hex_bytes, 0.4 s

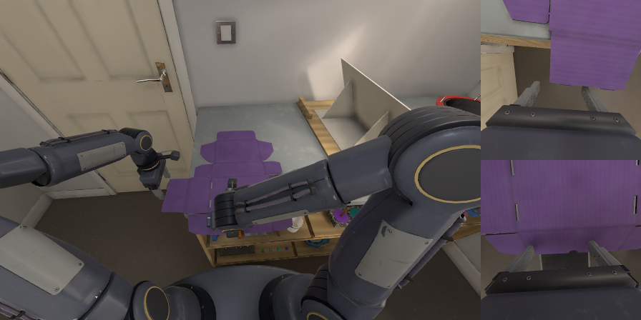R -25 562 232, -3 96 28, 100 0 8, 110. L -281 557 374, 5 100 1, 8 0 -100, 84. Base. Head -4 48. Camera 560, 0 74 67, 100 0 0

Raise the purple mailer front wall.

8A386064A7FE7EA7C55D37E68016E67F8803800998800800800800800
